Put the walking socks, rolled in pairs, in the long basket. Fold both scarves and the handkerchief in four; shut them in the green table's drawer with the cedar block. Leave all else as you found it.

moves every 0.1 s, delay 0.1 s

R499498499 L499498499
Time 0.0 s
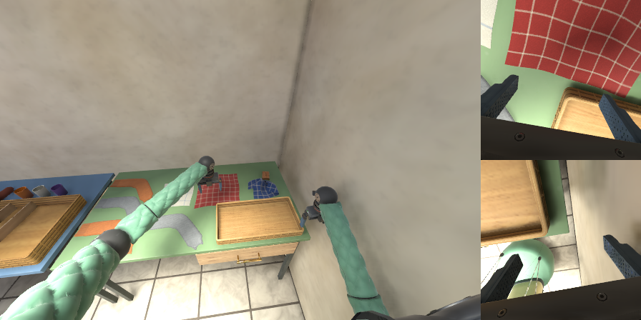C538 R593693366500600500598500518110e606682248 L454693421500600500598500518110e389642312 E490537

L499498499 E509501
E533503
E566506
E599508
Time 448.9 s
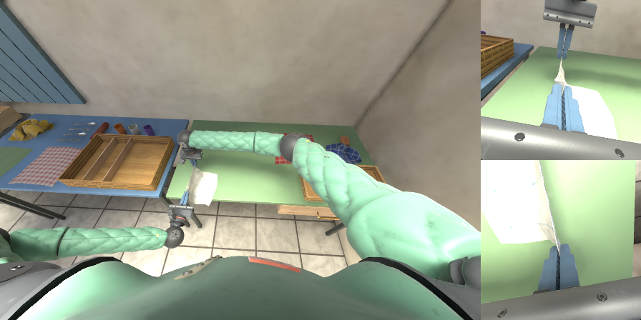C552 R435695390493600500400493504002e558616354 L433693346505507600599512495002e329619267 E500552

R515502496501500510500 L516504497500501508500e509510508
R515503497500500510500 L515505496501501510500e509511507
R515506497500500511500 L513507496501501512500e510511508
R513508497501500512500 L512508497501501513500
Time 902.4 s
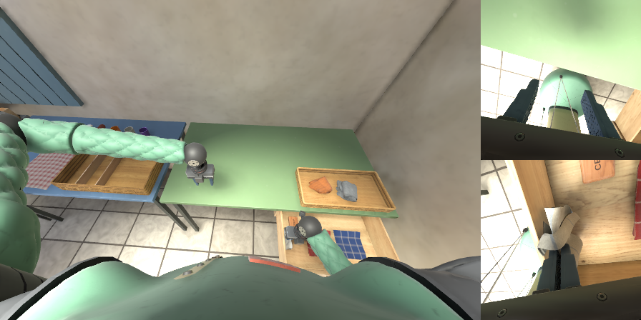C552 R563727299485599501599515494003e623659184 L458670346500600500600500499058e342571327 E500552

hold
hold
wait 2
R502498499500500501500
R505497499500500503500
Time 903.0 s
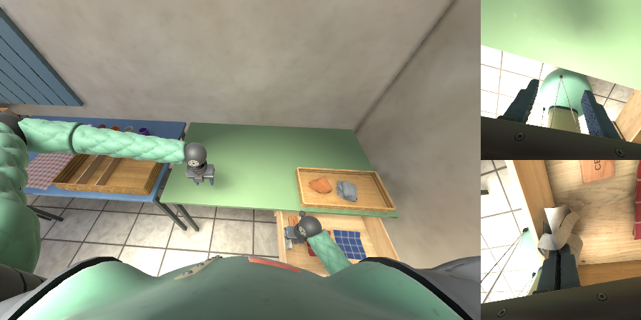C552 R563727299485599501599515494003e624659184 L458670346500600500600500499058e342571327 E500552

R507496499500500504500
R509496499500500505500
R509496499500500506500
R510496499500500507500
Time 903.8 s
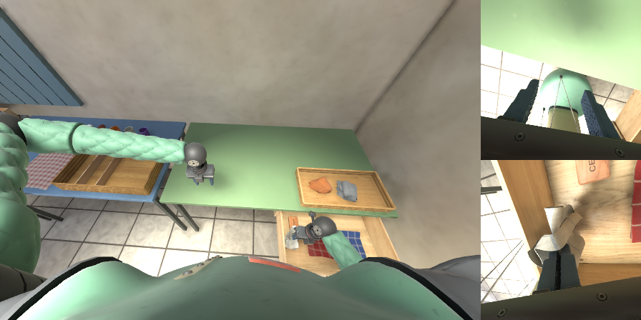C552 R570725298467594501594533494003e631653180 L458669346500600500600500499058e341571327 E500552

R509501499501500507500
R509502499501500507500
R508503498501500507500
R506504498500500507500
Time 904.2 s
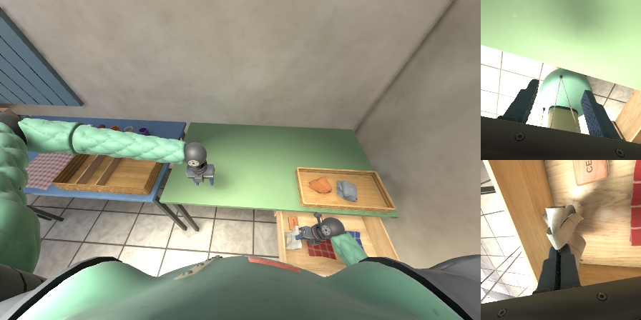C552 R574726298457590502590543494003e633650179 L458669346500600500600500499058e341571327 E500552

R504505499500500507500
R503505500501500507500
R502506499501500507500e497503500
R501506499501500507500
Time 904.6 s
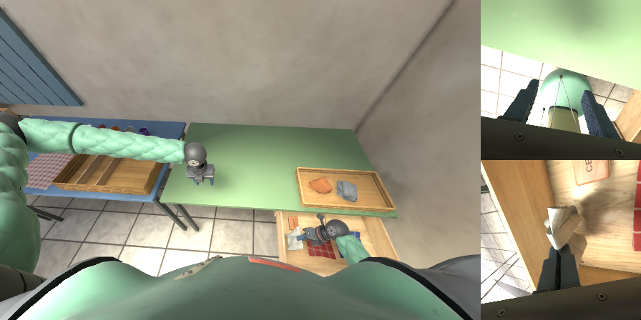C552 R575729298448585503585552495003e633650178 L458669346500600500600500499058e341571327 E500552

R500507499501500506500
R500508499500500506500
R500507499500500505500
R499504500500500503500
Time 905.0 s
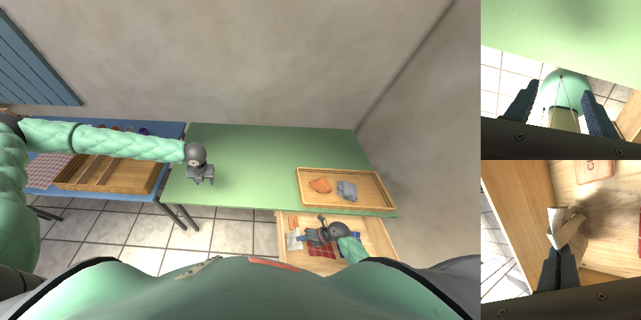C552 R576732298441580503580559495003e632650178 L458669346500600500600500499058e341571327 E500552

R499501499
R500500499
hold
hold
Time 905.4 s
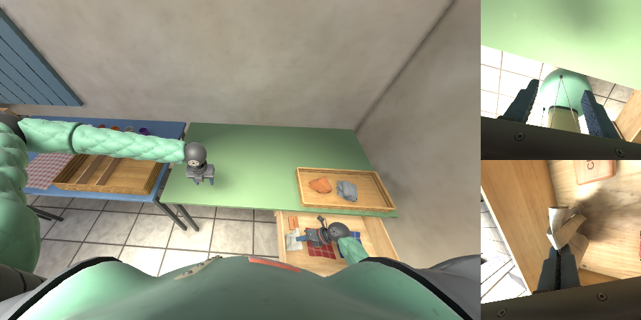C552 R575733298440580503580560495003e632651178 L458669346500600500600500499058e341571327 E500552

hold
R500499499500500501500
hold
R499499499
R498499500500500502500
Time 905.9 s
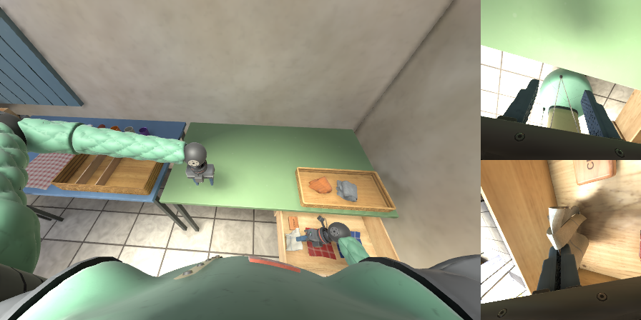C552 R575733298440580503579561495003e632651178 L458669346500600500600500499058e341571327 E500552

R497499500501500503500
R496500500501500505500
R495501499501500506500
R495501499501500507500
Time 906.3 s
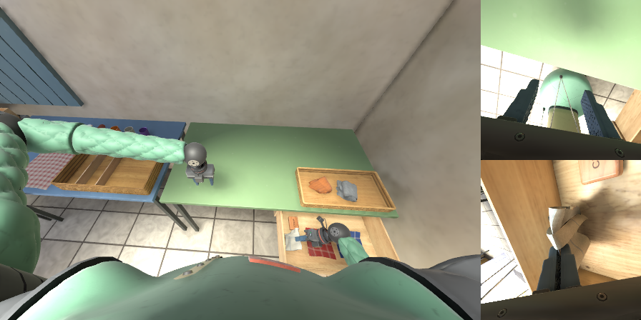C552 R574734298434575504575566496003e631652179 L458669346500600500600500499058e341571327 E500552

R496502499501500507500
R496502500501500508500
R497503500500500508500
R498503499500500508500
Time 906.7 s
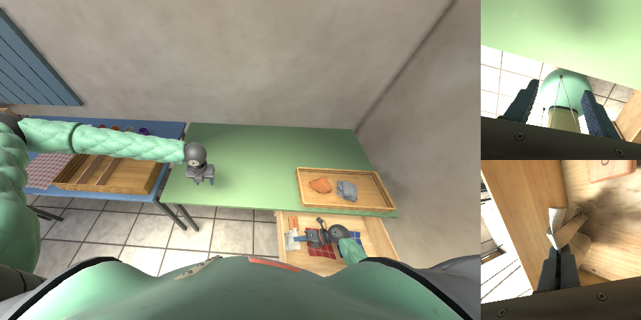C552 R572735299426568504568574496003e629653179 L458669346500600500600500499058e341571327 E500552

R499503499501500507500
R499504499501500507500
R499504499500500507500
R500504499500500506500
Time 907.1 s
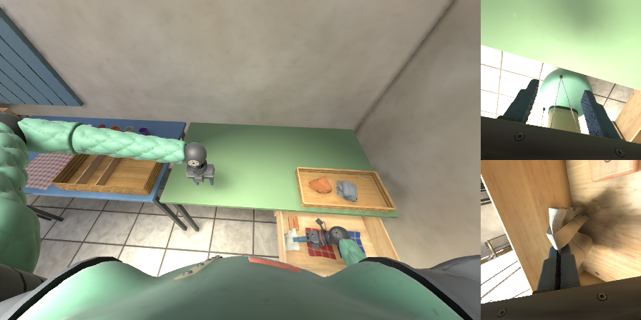C552 R572737298420560505560580497003e627655180 L458669346500600500600500499058e341571327 E500552

R502505499
R504505499
R506505499
R507504499
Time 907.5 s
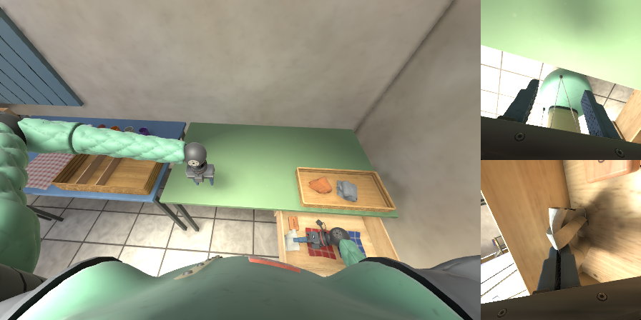C552 R573740298418557505557582497003e626656181 L458669346500600500600500499058e341571327 E500552

R508504499
R508504498
R507505498500500499500
R507504499
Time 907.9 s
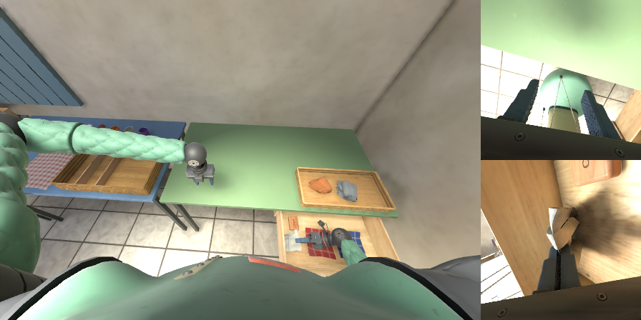C552 R577742298418558505558582497003e627656182 L458669346500600500600500499058e341571327 E500552

R507504499500500498500
R507504499
R507505499500500498500
R507505499500500497500
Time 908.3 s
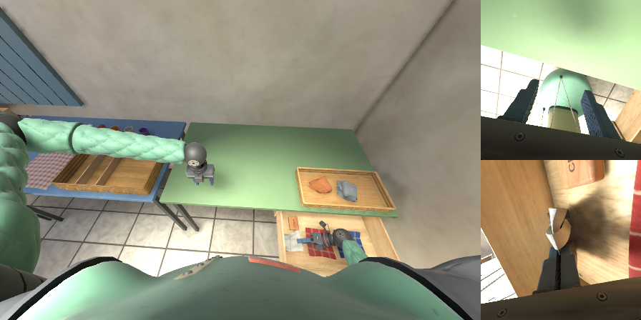C552 R580744298420560505559580497003e628656182 L458669346500600500600500499058e341571327 E500552

R506505499500500497500
R505505499500500497500
R504504499
R503503499500500498500
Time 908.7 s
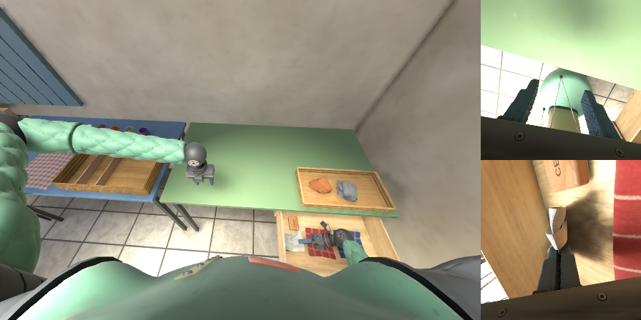C552 R582747298422563504563578497003e629655183 L458669346500600500600500499058e341571327 E500552

R502502499
hold
hold
hold
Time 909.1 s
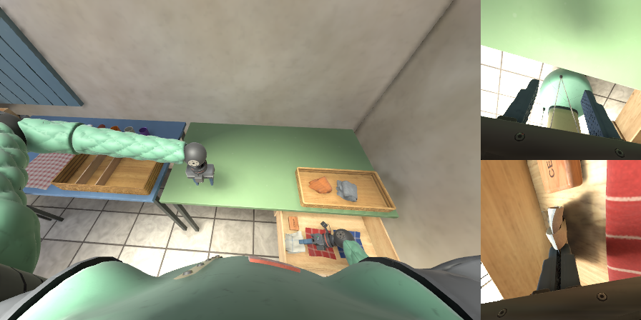C552 R583747298423564504564577497003e629655183 L458669346500600500600500499058e341571327 E500552

hold
hold
R499498500
R498498500
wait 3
R501500499
R502501499500500499500
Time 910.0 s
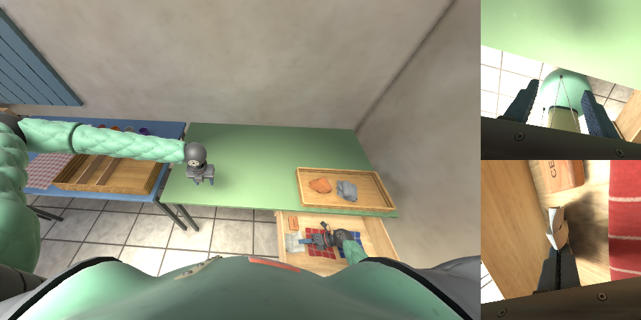C552 R582747298423564504564577497003e629655183 L458669346500600500600500499058e341571327 E500552

R503503499500500498500
R503504499500500497500
R504506499500500497500
R504507499500501497500
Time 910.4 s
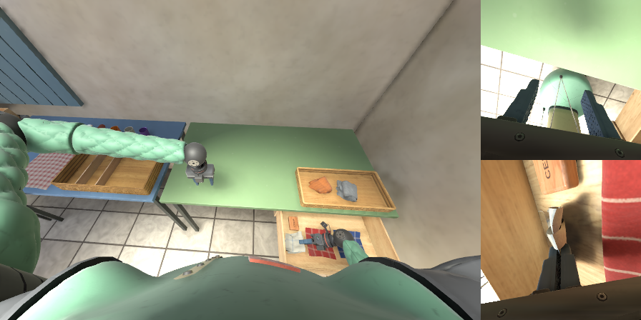C552 R584749298425566504566575496003e629655183 L458669346500600500600500499058e341571327 E500552

R503507499500501497500
R502506499500500497500
R501506499500500497500
R501506499
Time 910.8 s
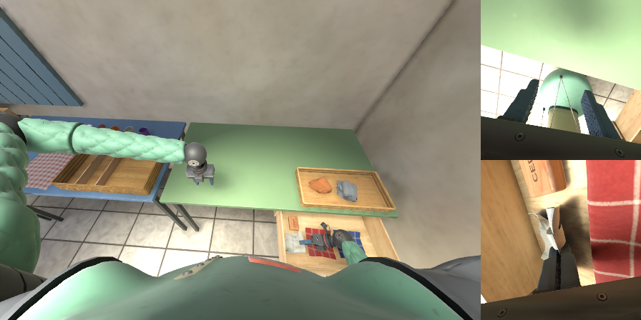C552 R585752298428569505569572496003e629655184 L458669346500600500600500499058e341571327 E500552

R501504499500500499500
R500503499500500499500
hold
hold
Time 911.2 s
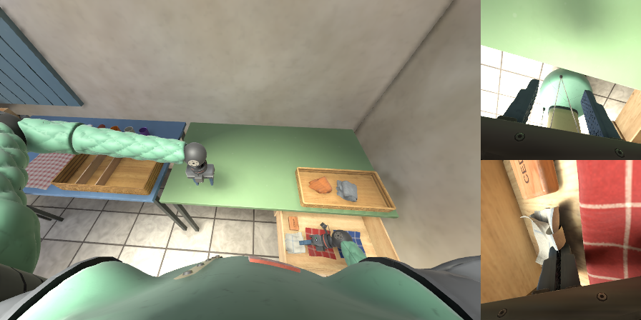C552 R585755297429571505570571496003e629656184 L458669346500600500600500499058e341571327 E500552

hold
R497495500500500500521
R495492500500499499500
R496494500
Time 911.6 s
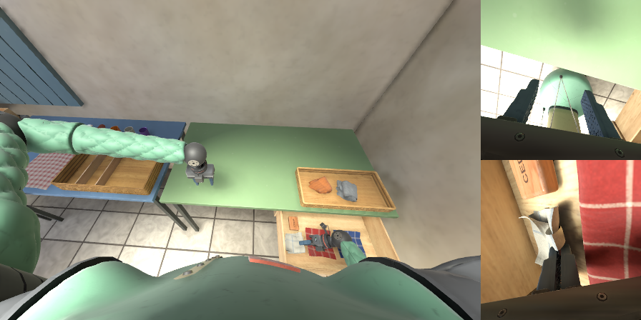C552 R584754298429571504570571496011e629655184 L458669346500600500600500499058e341571327 E500552

R499497500500500500500e497503502
R500499500
hold
hold
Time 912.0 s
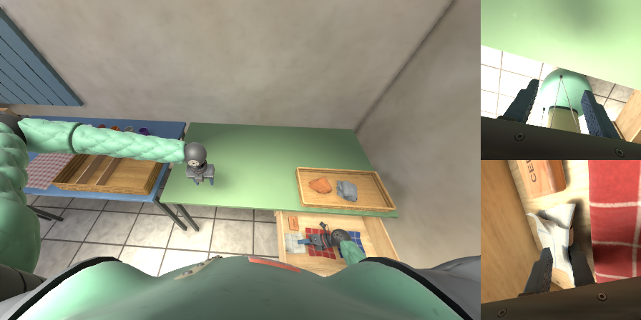C552 R584753298430571504571571496024e628656183 L458669346500600500600500499058e341571327 E500552

R502498499
R504498499500500500503
R507497498
R509496498500500500504
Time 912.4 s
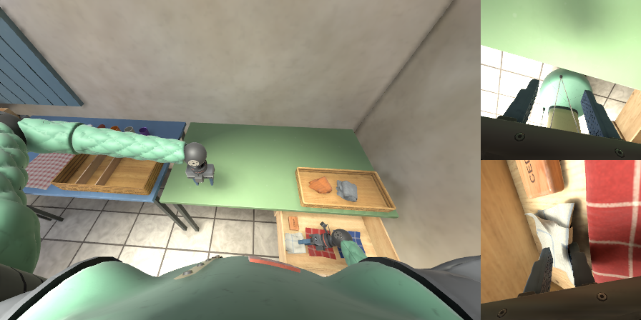C552 R586752298430571504571571496027e629655183 L458669346500600500600500499058e341571327 E500552

R510495498500500499500
R510494499500500498500
R509492499500500497500
R509490499500500496500
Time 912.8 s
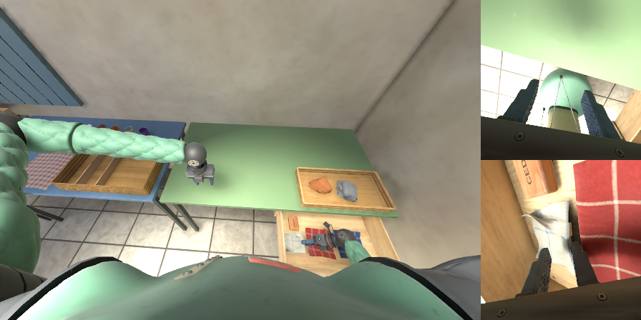C552 R589751297431572504572569496028e631654183 L458669346500600500600500499058e341571327 E500552

R508489498499500495500
R508489498499500495500
R507489499500500496500
R507489499500500496500
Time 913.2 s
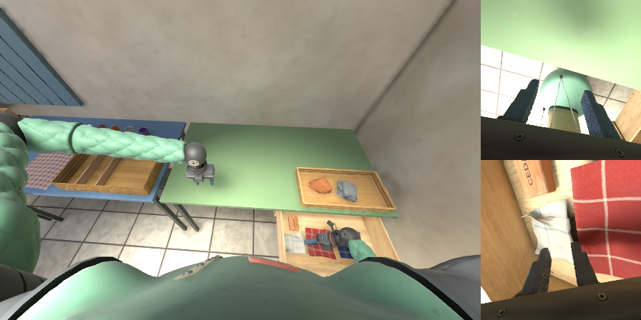C552 R593746297437577503577564495028e636650181 L458669346500600500600500499058e341571327 E500552

R507489499500500496500
R508489499500500496500
R507488499500500496500
R506489499500500496500
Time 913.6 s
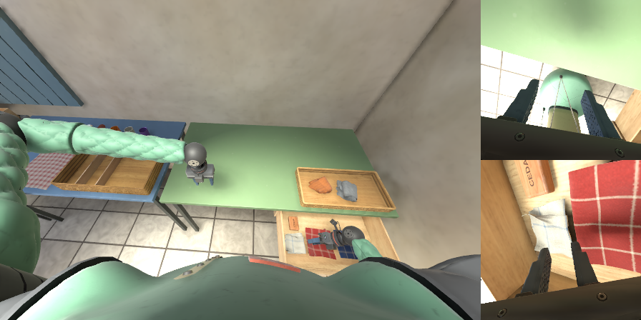C552 R597742297441581503581559495028e639646180 L458669346500600500600500499058e341571327 E500552

R506489499500500497500
R505490499500500497500
R503492499
R502494499500500498500
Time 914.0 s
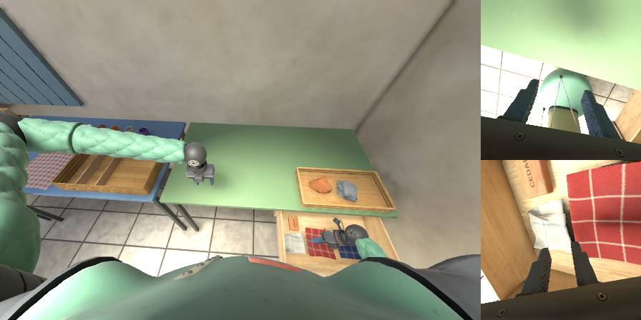C552 R599738297445583503583555495028e641644179 L458669346500600500600500499058e341571327 E500552

hold
hold
hold
R501492498500500498500
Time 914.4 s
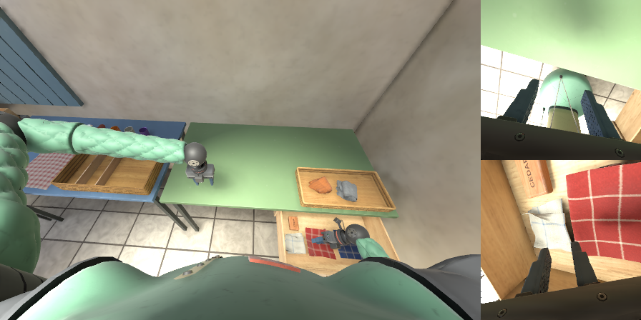C552 R599737297446584503584554495028e641643179 L458669346500600500600500499058e341571327 E500552

R503485497500500495503
R504477495500499493500
R505472493499499491500e510487494
R506469492499500489500
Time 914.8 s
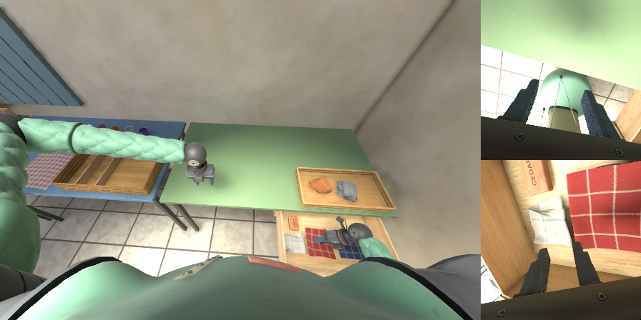C552 R601729295454589502589546495031e645638176 L458669346500600500600500499058e341571327 E500552

R507470490499501488500
R507476489500503489500
R506484488500505491500
R506488487501508492500
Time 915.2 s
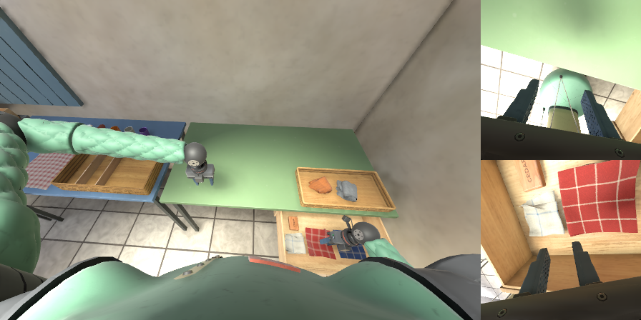C552 R604720291468595503594533492031e647633172 L458669346500600500600500499058e341571327 E500552

R505490486502512494500
R504492484502514495500
R504493482502514495500
R504493482502513495500
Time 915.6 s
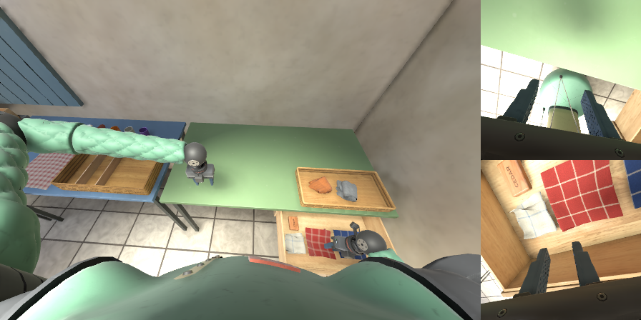C552 R607716285478597511594524474031e638630158 L458669346500600500600500499058e341571327 E500552

R505494480502513495503
R505495480502513494500
R505496479501514494500
R505496480502514495500
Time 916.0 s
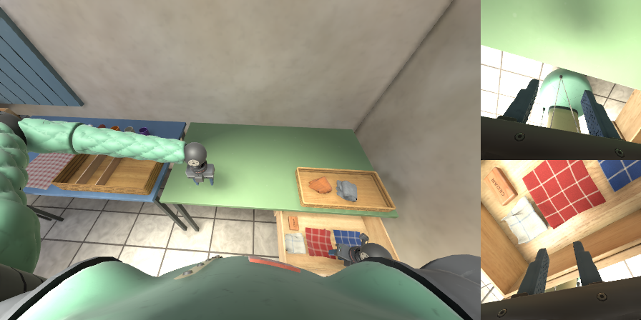C552 R609714277488598516589518458034e629628149 L458669347500600500600500499058e341571328 E500552

R505497480502513495500
R504498481502513495500
R505498481502513495500
R504499482504513499500
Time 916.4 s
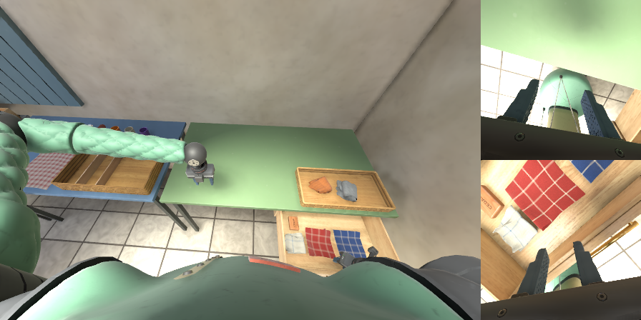C552 R611713269499598520579513440034e610627136 L458669347500600500600500499058e342571328 E500552

R504500483506513502500
R504501483506512504500
R503502483506512504500
R504503483507512504500
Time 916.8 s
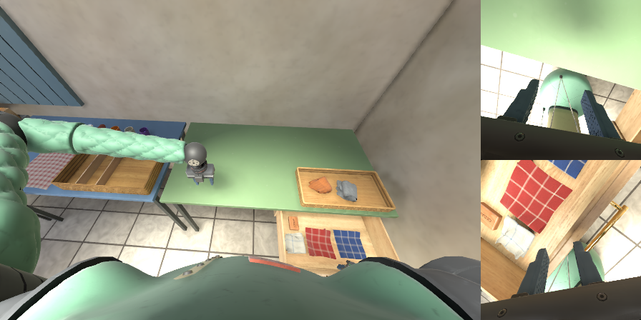C552 R613714262499596529566522428034e596622127 L458669347500600500600500499058e342571328 E500552

R504503483507512504500
R504504483507512505500
R504505484507513505500e458498491
R505506485507513504500e446506495
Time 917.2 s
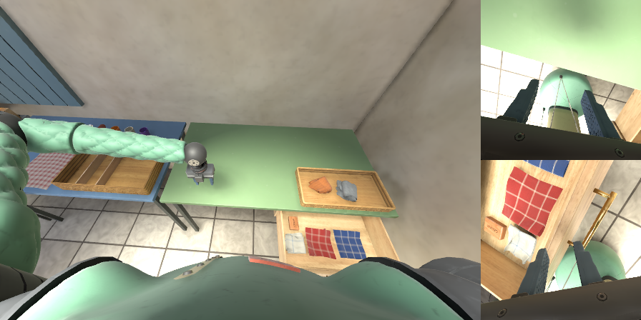C552 R615716255499592538550534420034e582619122 L458670347500600500600500499058e342572328 E500552

R503507486507512504500e442510499
R503507486507512504500e445511503
R504507487507512504500e448510505
R504508490507512505500e463507505
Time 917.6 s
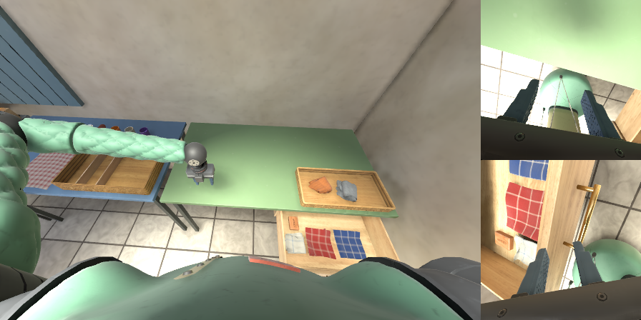C552 R616719249501588548532545417034e559622122 L458669347500600500600500499058e342572328 E500552

R504509492507511505500
R505512493508510505500
R504516493509509506500
R502519494510509507500
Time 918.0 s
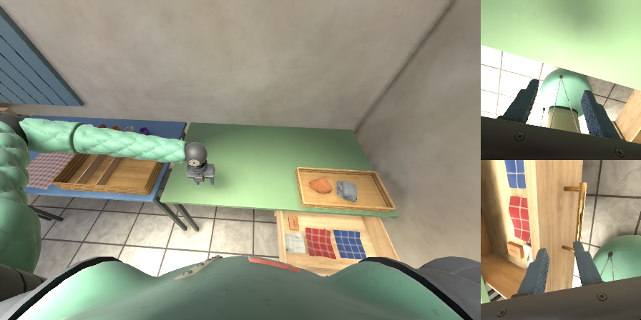C552 R618724247502582557515557419034e554622122 L458670347500600500600500499058e343572328 E500552

R502521495510509506500
R503523496509508505500e503505503
R503521497508507505500e495511508
R502517498506506504500e486514510
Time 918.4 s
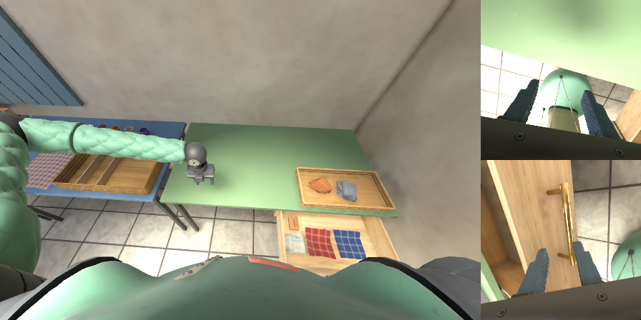C552 R618734245503573568501568426034e555625124 L458670347500600500600500499058e342572328 E500552

R501512498504504503500e484513510
R501506499e490508506
hold
hold
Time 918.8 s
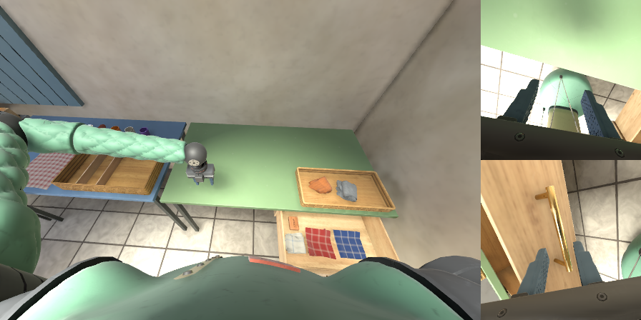C552 R619737245504571570496570429034e551628126 L458670347500600500600500499058e342572328 E500552

R501500499501500500500
hold
hold
hold
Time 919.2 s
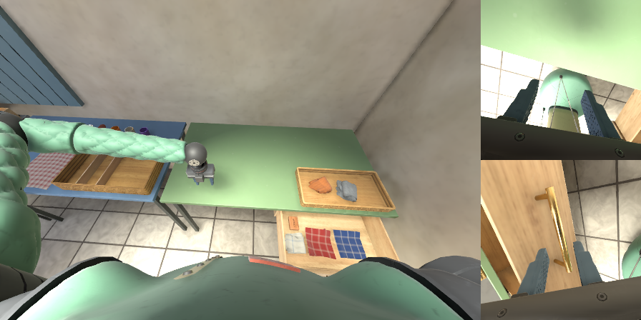C552 R619737245504571571496571430034e551628126 L458670347500600500600500499058e342572328 E500552

hold
R501500500
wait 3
R501502501
R502503503
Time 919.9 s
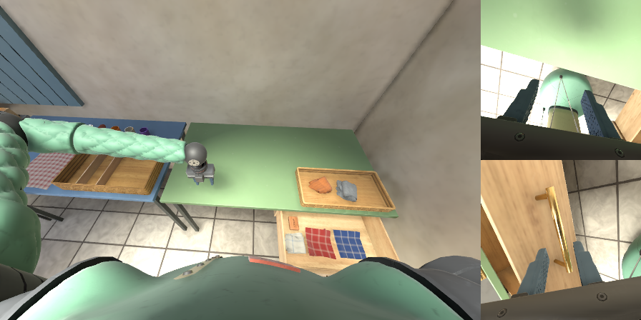C552 R619737245504571571496571430034e551628126 L458670347500600500600500499058e342572328 E500552

R502505505
R502506506
R503508507
R503509507
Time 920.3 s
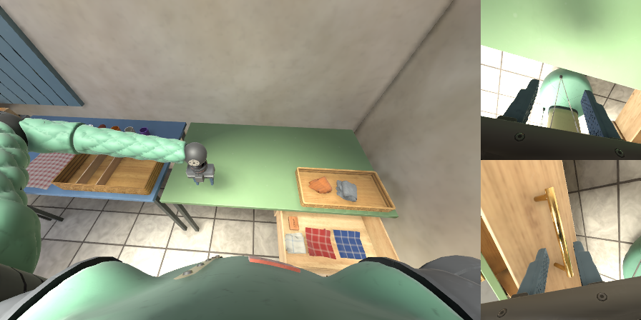C552 R619739247504570571496571430034e552630128 L458670347500600500600500499058e342572328 E500552

R503509508
R503508508
R503508507
R502507506
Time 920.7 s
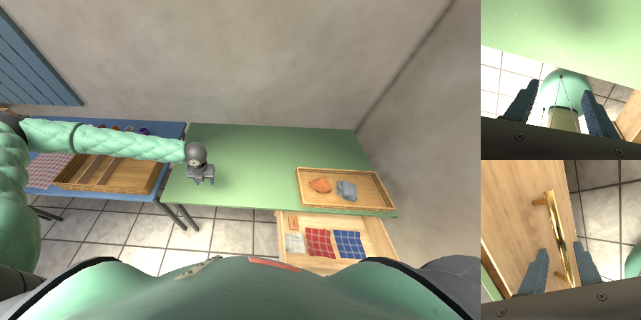C552 R620743252504570571496571430034e554635131 L458670347500600500600500499058e342572328 E500552

R502506505
R502504504
hold
hold
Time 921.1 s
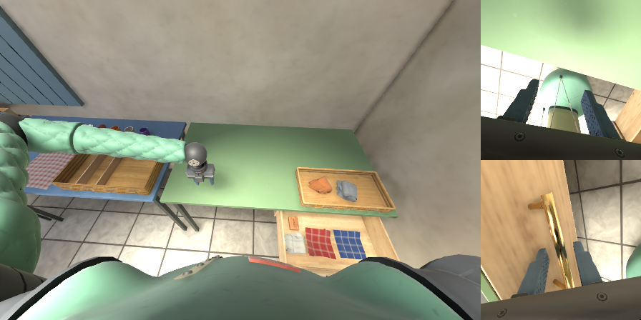C552 R621746254504571571496571430034e555637133 L458670347500600500600500499058e342572328 E500552

R500500499500500500480
hold
hold
hold
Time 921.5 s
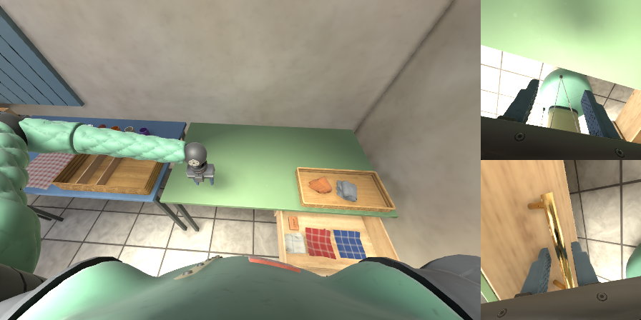C552 R621746254504571571496571429015e555637133 L458670347500600500600500499058e342572328 E500552

R501499500500500500485
hold
hold
R501498501500500500500
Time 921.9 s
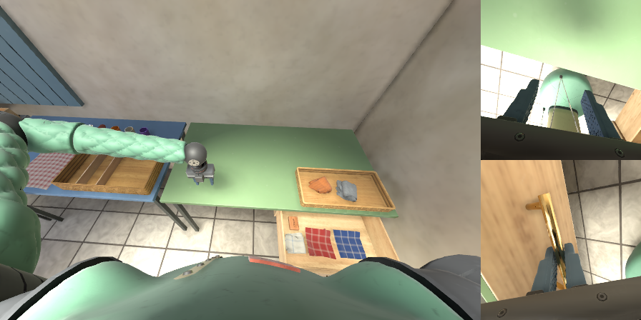C552 R621746254504571570496570429012e554637133 L458670347500600500600500499058e342572328 E500552

hold
hold
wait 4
R501498504
R501498507
